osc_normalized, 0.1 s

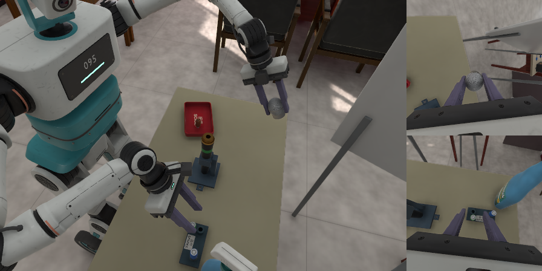R 534 -178 99, 50 6 -87, 14 -99 0, 53. L 648 215 207, 50 -2 -87, 86 5 50, 47. Base. Camera 637 -461 803, -21 61 -76, 92 38 5

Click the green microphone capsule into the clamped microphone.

[0.002, 0.002, -0.041, 0.000, 0.000, -0.015, 0.17, 0.000, 0.000, 0.000, 0.000, 0.000, 0.000, 0.41, 0.000, 0.000, 0.000]
